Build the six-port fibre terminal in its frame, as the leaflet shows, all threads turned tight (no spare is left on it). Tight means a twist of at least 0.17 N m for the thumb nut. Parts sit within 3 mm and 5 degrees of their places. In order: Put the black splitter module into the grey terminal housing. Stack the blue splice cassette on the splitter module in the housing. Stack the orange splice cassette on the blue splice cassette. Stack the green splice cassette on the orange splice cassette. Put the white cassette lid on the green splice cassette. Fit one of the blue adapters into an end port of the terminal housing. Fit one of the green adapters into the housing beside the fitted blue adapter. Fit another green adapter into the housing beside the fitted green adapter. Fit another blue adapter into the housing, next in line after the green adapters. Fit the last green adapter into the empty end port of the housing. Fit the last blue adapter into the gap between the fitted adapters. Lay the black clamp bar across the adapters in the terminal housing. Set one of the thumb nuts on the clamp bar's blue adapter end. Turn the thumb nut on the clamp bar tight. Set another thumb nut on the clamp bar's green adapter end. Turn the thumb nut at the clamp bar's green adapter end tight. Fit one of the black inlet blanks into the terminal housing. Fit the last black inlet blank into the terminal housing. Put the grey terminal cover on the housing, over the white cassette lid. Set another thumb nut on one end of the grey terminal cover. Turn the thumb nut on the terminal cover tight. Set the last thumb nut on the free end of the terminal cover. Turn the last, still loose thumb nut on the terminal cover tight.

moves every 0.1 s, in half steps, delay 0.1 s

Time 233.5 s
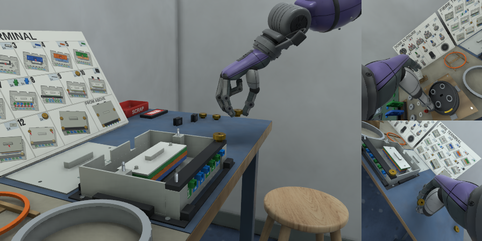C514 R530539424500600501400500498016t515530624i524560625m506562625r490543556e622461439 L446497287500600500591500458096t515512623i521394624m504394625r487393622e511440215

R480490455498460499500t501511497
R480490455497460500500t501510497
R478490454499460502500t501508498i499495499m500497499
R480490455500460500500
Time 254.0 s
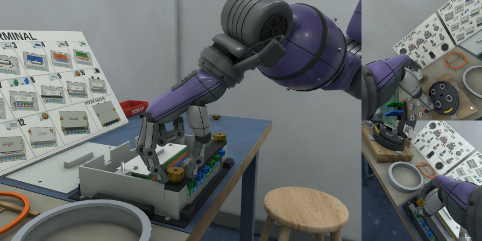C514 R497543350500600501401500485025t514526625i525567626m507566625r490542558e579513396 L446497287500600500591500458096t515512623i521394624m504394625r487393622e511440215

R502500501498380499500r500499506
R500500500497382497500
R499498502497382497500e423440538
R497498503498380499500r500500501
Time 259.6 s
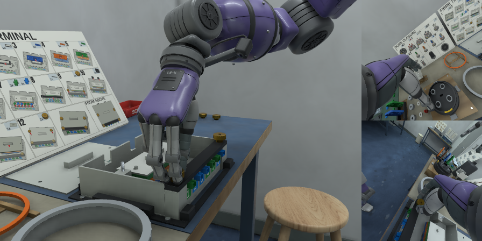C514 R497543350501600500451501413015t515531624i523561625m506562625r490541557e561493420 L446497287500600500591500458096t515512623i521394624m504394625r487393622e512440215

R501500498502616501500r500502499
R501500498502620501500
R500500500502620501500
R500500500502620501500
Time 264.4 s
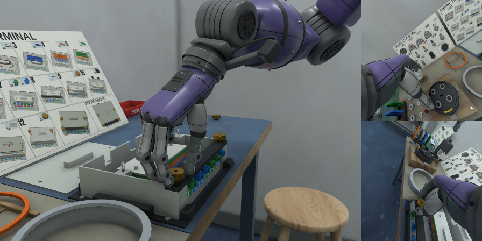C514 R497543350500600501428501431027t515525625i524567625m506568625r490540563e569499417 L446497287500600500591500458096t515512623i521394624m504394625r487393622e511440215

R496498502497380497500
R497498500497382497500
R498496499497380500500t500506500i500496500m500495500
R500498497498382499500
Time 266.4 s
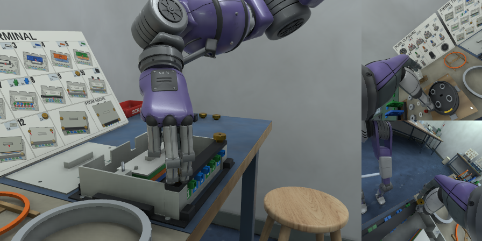C514 R497543351500600501501501400015t515532625i524561625m506562626r490541557e549486418 L446497287500600500591500458096t515512623i521394624m504394625r487393622e512440215

R500500500499614502500
R501502498499614502500r499501499
R501500498499618502500
R498500499500620500500
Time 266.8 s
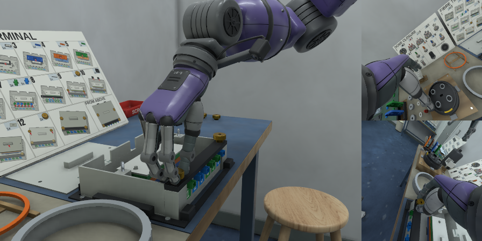C514 R497543350500600500428500430015t515532624i524561625m506563626r490542556e564492422 L446497287500600500591500458096t515512623i521394624m504394625r487393622e512440215

R498502499500618500500
R500502500500620500500
R500500500503616500500t502511497i499496499m500493498r500501500
R500500500503600500500t501504499i500499500m500497499r500501500
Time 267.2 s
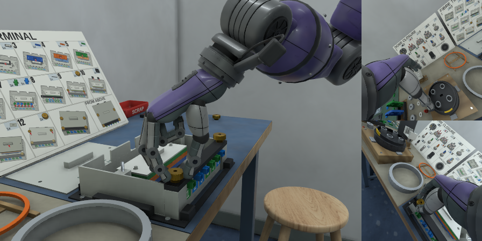C514 R497543350500600499400500506015t515532624i524561625m506563626r489543556e574507406 L446497287500600500591500458096t515512623i521394624m504394625r487393622e511440215

R500500500503570500500t500499500i500501500m500501500r500499500
R502502501501526498500i500501500r500499500
R502502501501484498500t500499500i500502500m500502500
R500502500501438498500t500498500i500503500m500502500e499476571
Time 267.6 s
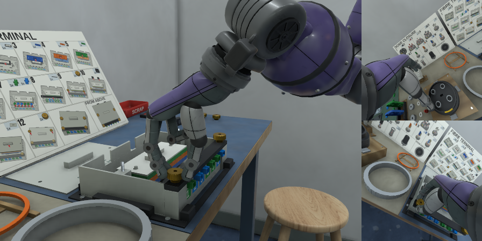C514 R497543350499600499409500542018t515530625i524562625m506564626r489542556e574514390 L446497287500600500591500458096t515512623i521394624m504394625r487393622e511440215

R500502500501404498500t500495500i500505500m500505500r500500501
R502502501501386498500m500503499r500499505
R502500501498380499500r501498506
R502500501498380499500i499501500r501498506
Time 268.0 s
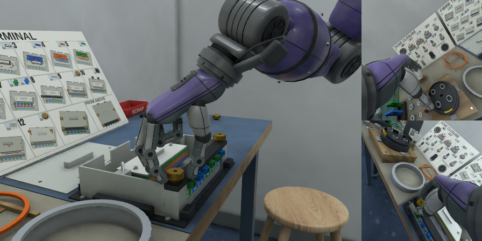C514 R497543350500600501403500477027t515525625i524567625m506568625r489541559e573507407 L446497287500600500591500458096t515512623i521394624m504394625r487393622e511440215

R499500502498382499500r500499505
R499500502498384499500
R497498503498386499500
R499498502497386497500r500500501
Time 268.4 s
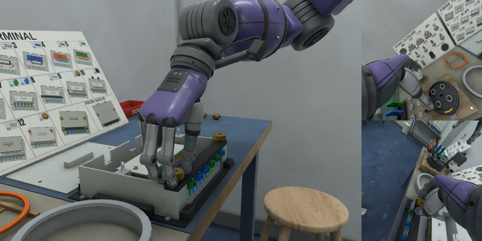C514 R497543350499600501451501413028t515525625i523568625m506568625r490540565e562491422 L446497287500600500591500458096t515512623i521394624m504394625r487393622e511440215

R500498500497382497500t500503499i500499500m500499500
R500498497497380497500t500506499i500496500m500496500
R500498497498380499500t500505500m500496500
R500498497498398499500i500496500m500495500
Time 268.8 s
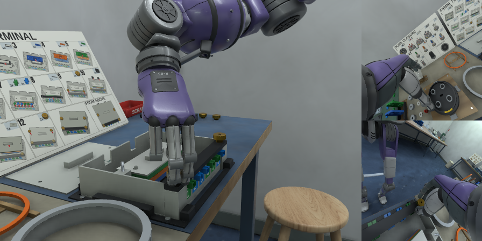C514 R497543351499600500530500404022t515529624i523565625m506566625r490540566e547484418 L446497287500600500591500458096t515512623i521394624m504394625r487393622e511440215

R498498499500426497500t500498500i500496500m500495500
R500498500501468498500i500496500m500495500
R501498498501510498500i500495500m500501500
R502500501500558500500t500505499i500499499m500499499
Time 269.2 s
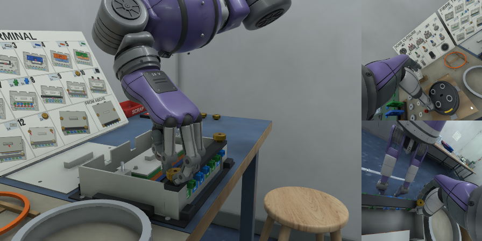C514 R497543350500600500564500424019t516527624i524561626m506561625r490540566e536481408 L446497287500600500591500458096t515512623i521394624m504394625r487393622e511440215

R500500500500594500500t500510498i499498498m500497498r500501498e564514560
R502500501500612500500t501511498i499497499m500496499r500500497
R500500500500618500500t501510498i499496499m500494498
R500500500499614502500t501510497i499495498r500500497e583528537
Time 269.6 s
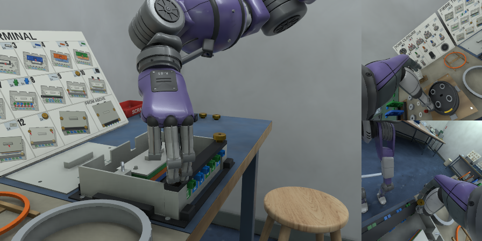C514 R497543351500600501505501400016t515531624i523561625m507562625r490540563e547484418 L446497287500600500591500458096t515512623i521394624m504394625r487393622e511440215

R500500500499614502500t501510497m499492497r500500497e588548513
R500500500499614502500
R500500500500616500500i500495499r500501497
R500500500500620500500
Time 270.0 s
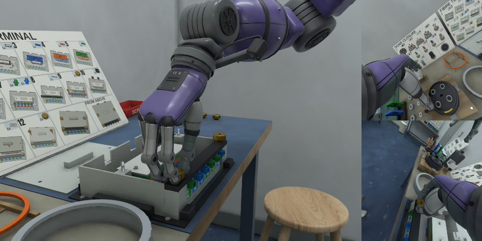C514 R497543350501600500431500428015t515531624i523560624m506562625r490540560e563492422 L446497287500600500591500458096t515512623i521394624m504394625r487393622e512440215

R500500500502618501500
R500500500502620501500t501511497i499496499r500501498
R500500500502620501500t501510498m500494498
R500500500502604501500t500504499i500498500m500497499r500500499
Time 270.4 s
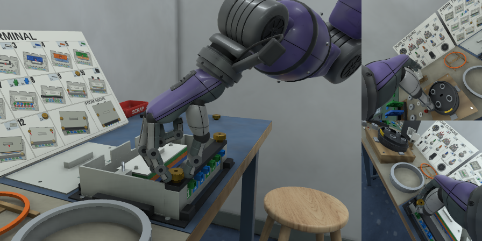C514 R497543350500600499400500500015t515531624i524560625m506562625r490542557e573507407 L446497287500600500591500458096t515512623i521394624m504394625r487393622e511440215

R501500498503580500500t500500499i501500500m500501500r500499501
R503500500503536500500t500499500i500501500
R503500500503492500500t501499500i500502500m500501500
R502502501501446498500t500498500i500503499m500502499
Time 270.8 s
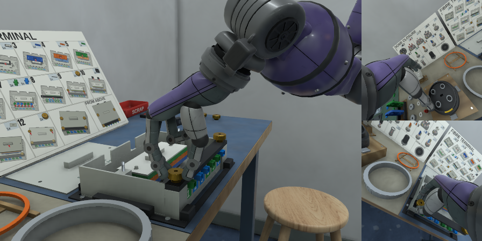C514 R497543350499600499410500543018t515529624i524561625m506564626r490541558e574514389 L446497287500600500591500458096t515512623i521394624m504394625r487393622e511440215

R500502500501410498500t500497500i500504500m500503500e499464600
R500500500500388500500t500498500i500503500m500503500
R500500500500382500500i500503500m500503500r500500503
R500498500498380499500t500499500i500503500r500499505
